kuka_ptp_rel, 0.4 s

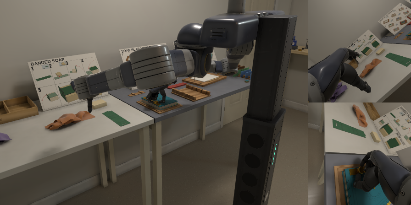R joints 55 55 -96 100 48 -51 10, 490 -109 34, 4 2 -100, 78 62 4, 15, tips 17 26 106, 17 68 108, 7 44 73, -10 40 64, -22 40 55. L joints 98 98 -109 100 0 30 83, 472 362 223, 47 -28 -84, -72 43 -55, 96, tips 15 12 123, 21 -106 124, 4 -106 125, -13 -107 122, -28 -104 102. Torso joints 633. Base. Camera -330 941 583, 58 -73 -38, -79 -62 -2

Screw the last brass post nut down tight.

R: PTP_REL {A1 -5.94, A2 6.27, A3 3.46, A4 -14.66, A5 39.49, A6 -4.35, A7 -53.97}
R: GRIP(15.0)
R: SET_middle({middle_x -1.0, middle_y -0.9, middle_z 0.5})
R: SET_little({little_x -0.1, little_y -0.1, little_z 1.9})
L: PTP_REL {A1 0.05, A2 0.01, A3 0.01, A4 0.05, A5 0.00, A6 0.00, A7 -0.01}
